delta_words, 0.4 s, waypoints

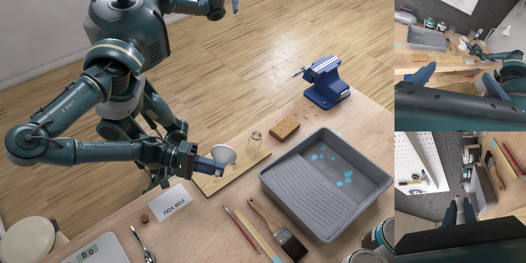R 62 698 414, 96 6 -27, -9 99 -12, 17. L 70 504 921, 7 40 -91, -96 -23 -18, 110. Camera 871, 0 79 62, 100 0 0

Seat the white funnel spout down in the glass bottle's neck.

R right 47 up 8 away 59 tipaway 38 ccw 6 tipright 10 close 15 L right 0
